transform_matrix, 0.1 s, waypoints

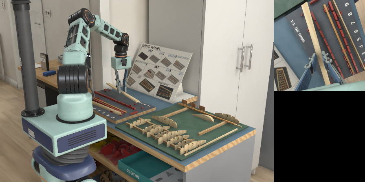R 536 359 83, -1 -1 -100, -98 20 0, 21. Base. Camera -592 -1081 701, 62 72 -33, 76 -65 -1
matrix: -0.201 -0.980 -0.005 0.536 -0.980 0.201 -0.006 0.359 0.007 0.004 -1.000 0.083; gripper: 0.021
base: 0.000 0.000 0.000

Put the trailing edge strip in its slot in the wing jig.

matrix: -0.146 -0.989 -0.001 0.537 -0.989 0.146 0.002 0.369 -0.002 0.001 -1.000 0.055; gripper: 0.017
base: -0.001 0.000 0.000
